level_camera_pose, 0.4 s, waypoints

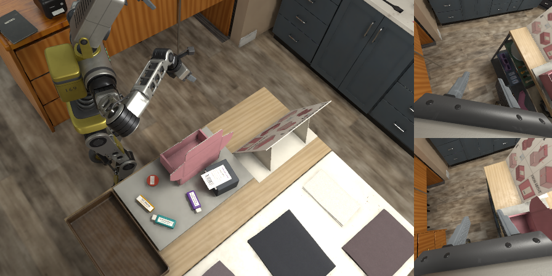R 27 1151 967, 45 82 36, 62 0 -79, 60. L -147 1150 1377, 57 82 8, 14 0 -99, 60. Base. Camera 1546, 8 86 50, 100 -9 0
R507788492545582536562500421060 L463787594557582508514500401060 B500500500

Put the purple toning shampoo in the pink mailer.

L463788594557582508514500401060 B607500501
